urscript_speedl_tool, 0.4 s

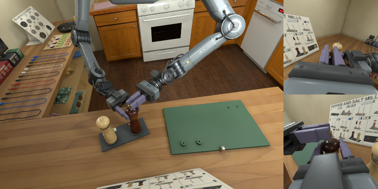R -100 530 413, 69 9 -72, -72 0 -69, 55. L -97 480 416, -74 5 -67, -67 0 74, 17. Base. Camera 686, -8 71 70, 99 11 0

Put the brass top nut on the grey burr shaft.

speedl(in_tool([0.000, 0.000, 0.000, 0.00, 0.00, 0.00]), a=5) # right
rq_move(134) # right
speedl(in_tool([-0.010, -0.002, 0.001, 0.00, 0.00, 0.00]), a=5) # left
rq_move(255) # left
set_base([0.000, 0.000, 0.000])
